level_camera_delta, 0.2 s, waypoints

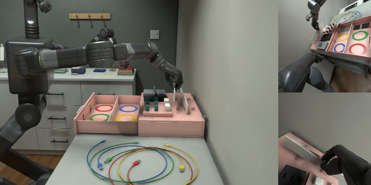R 173 342 1137, 11 99 -1, 99 -11 -11, 0, tips 15 40 124, 23 54 125, 6 54 125, -10 42 56, -21 41 52. L -139 308 1504, 0 100 0, -74 0 68, 96, tips 15 12 123, 21 -106 124, 4 -106 125, -13 -107 122, -28 -104 102. Base. Camera 1324, 0 31 95, 100 0 0

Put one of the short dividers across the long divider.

R415495522501546500500t502516494i499492497m500492496r499501499l500500500 L500500500 B499500500
